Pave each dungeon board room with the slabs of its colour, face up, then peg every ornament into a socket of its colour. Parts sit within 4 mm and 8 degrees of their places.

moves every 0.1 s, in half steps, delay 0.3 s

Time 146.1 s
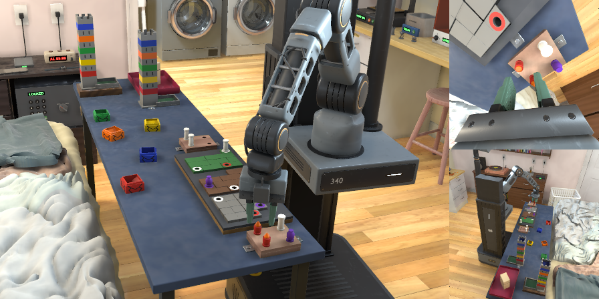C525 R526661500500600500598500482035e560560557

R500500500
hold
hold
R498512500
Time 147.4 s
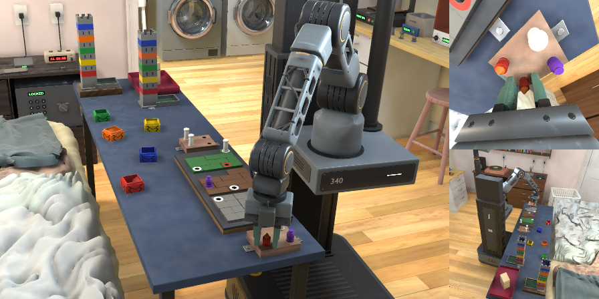C525 R528671497500600500598500482019e558565552

R500484500
R500464500
R498444508
R497438520
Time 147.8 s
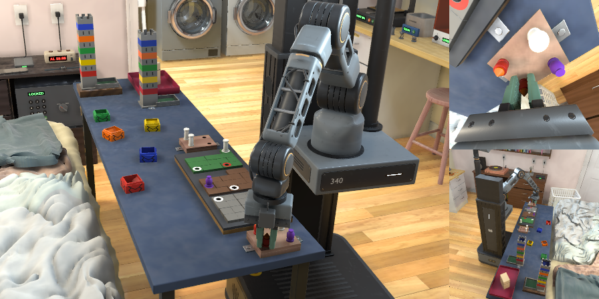C525 R528671497500600500598500482015e558564552

R493454544
R490482570
R485506595
R483518607
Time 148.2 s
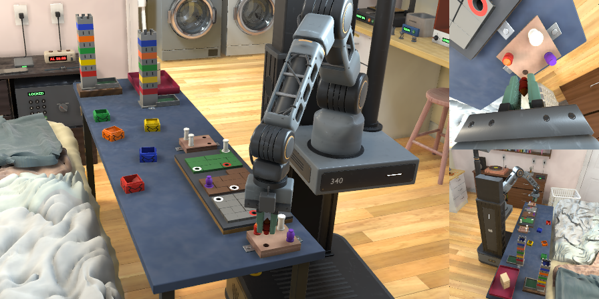C525 R527659500500600499598500482015e560557560

R485528595
R488530570
R493526542
R497516520
